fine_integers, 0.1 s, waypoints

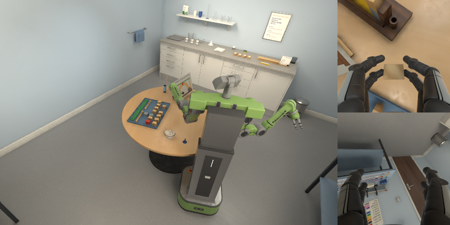R 267 -711 343, 24 -66 -71, 94 -3 34, 126, tips 18 -74 147, 18 74 147, -18 74 147, -18 -74 147. L 592 366 116, 15 -39 -91, -95 -30 -3, 39, tips 18 28 147, 18 -28 147, -18 -29 146, -18 29 147. Base. Camera -1183 252 1332, 79 11 -61, 18 -98 6
26718,-71144,34291,18178,15455,-3423,12610,1842,-7388,14666,1842,7367,14673,-1842,7367,14672,-1842,-7370,14671,59190,36602,11629,23024,-16941,5363,3945,1832,2776,14679,1842,-2770,14664,-1842,-2867,14616,-1842,2897,14677,0,0,0

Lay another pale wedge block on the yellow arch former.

26730,-71098,34308,18053,15552,-3433,12610,1842,-7381,14669,1842,7362,14675,-1842,7362,14674,-1842,-7362,14674,58869,35394,11966,20621,-20583,3971,3976,1833,2769,14659,1842,-2813,14650,-1842,-2412,14501,-1842,2298,14478,-5,11,-2
